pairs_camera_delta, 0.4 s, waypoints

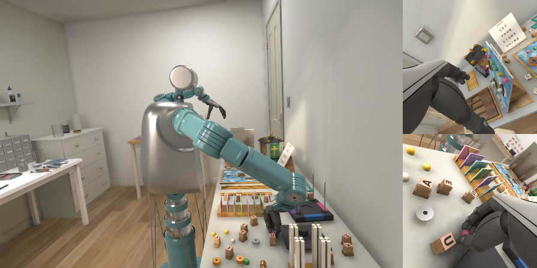R 252 339 820, 9 98 15, -23 -13 97, 10, tips 15 33 124, 21 58 125, 4 57 126. L 103 -113 1650, 8 98 17, -100 9 -2, 96, tips 15 12 123, 21 -106 124, 4 -106 125. Base. Camera 507, -8 -98 -17

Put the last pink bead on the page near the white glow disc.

R: position x=-2 y=-21 z=-4 rotation rx=-0.2 ry=+0.0 rz=-0.1 grip=-10 thumb thumb_x=+0 thumb_y=+4 thumb_z=-1 index index_x=+0 index_y=-3 index_z=-1 middle middle_x=+0 middle_y=-1 middle_z=-1 | L: position x=+1 y=+0 z=+0 | base forward=+0 left=+0 turn_left=+0.0
